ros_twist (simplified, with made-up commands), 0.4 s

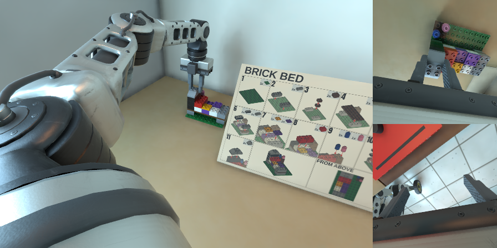R 378 -530 184, 0 0 -100, 0 -100 0, 110. L 492 570 108, 0 0 -100, 47 -88 0, 30. Base. Head 54 40. Camera 89 69 468, 44 62 -65, 81 -58 0

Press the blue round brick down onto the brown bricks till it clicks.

right_twist: {linear: {x: 0.000, y: 0.000, z: 0.000}, angular: {x: 0.00, y: 0.00, z: 0.00}}
right_gripper: {position: 0.110}
left_twist: {linear: {x: 0.000, y: 0.000, z: 0.002}, angular: {x: 0.00, y: -0.01, z: 0.00}}
left_gripper: {position: 0.045}
cmd_vel: {linear: {x: 0.000, y: 0.000}, angular: {z: 0.000}}
head: {pan: 0.00, tilt: 0.00}
